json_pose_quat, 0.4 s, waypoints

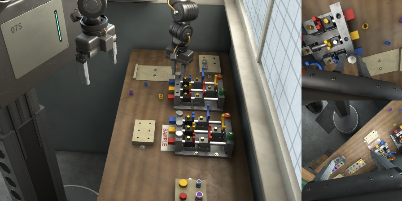R 312 42 406, 0 0 -100, 0 100 0, 110. L 297 558 85, 0 0 -100, -100 3 0, 33. Base. Camera 875 -576 964, -42 65 -63, 84 54 0
{"right": {"position": [0.312, 0.042, 0.406], "rotation": [0.001, -0.001, 1.000, 0.001], "gripper": 0.110}, "left": {"position": [0.297, 0.558, 0.085], "rotation": [0.002, -0.695, 0.719, 0.001], "gripper": 0.033}, "base": [0.000, 0.000, 0.000]}

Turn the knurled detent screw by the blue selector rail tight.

{"left": {"position": [0.297, 0.557, 0.086], "rotation": [0.001, -0.940, 0.341, 0.002]}}
